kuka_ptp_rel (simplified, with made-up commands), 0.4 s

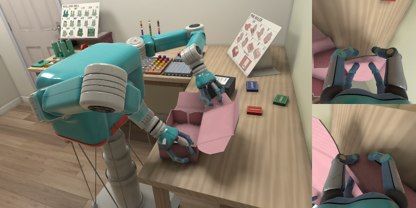R joints 114 37 -121 133 34 -69 -20, 442 -110 36, 73 9 -68, -66 35 -67, 30, tips 0 -23 124, 22 0 123, 0 21 122, -22 0 123. L joints 81 61 -67 126 61 -69 -43, 481 135 113, 55 -28 -79, 61 77 16, 44, tips 0 33 123, 25 0 122, 0 -25 121, -25 0 122. Torso joints 381. Base. Camera 647 -653 609, -42 74 -52, 90 43 -11

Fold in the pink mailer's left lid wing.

R: PTP_REL {A1 0.15, A2 0.01, A3 0.05, A4 0.12, A5 0.13, A6 -0.07, A7 0.02}
R: GRIP(15.0)
L: PTP_REL {A1 16.04, A2 -17.86, A3 -10.23, A4 -13.21, A5 9.47, A6 -26.88, A7 9.13}
L: GRIP(54.7)
L: SET_thumb({thumb_x 0.0, thumb_y -0.9, thumb_z -0.7})
L: SET_middle({middle_x 0.0, middle_y -4.2, middle_z 0.6})
